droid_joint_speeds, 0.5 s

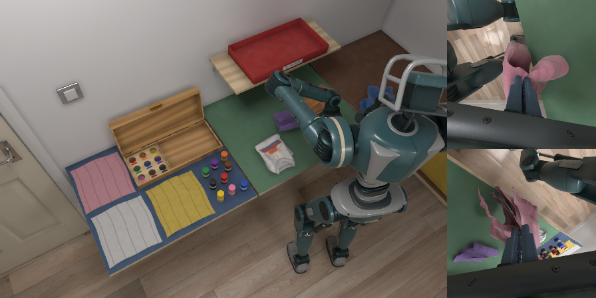R joints 42 44 -70 128 70 -69 -2, 271 -40 164, -14 51 -85, -95 17 26, 4. L joints 94 24 -121 115 102 -54 -19, 288 46 159, -30 -15 -94, 95 -18 -27, 2. Torso joints 463. Base. Camera -598 735 1570, 53 -10 -84, -17 -99 2

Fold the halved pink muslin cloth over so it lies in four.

[0.00, -0.15, -0.10, -0.13, 0.27, -0.10, -0.35, 0.94, -0.03, 0.16, -0.14, 0.33, -0.15, 0.21, 0.58, 0.95, 0.002, 0.000, 0.000, 0.000]
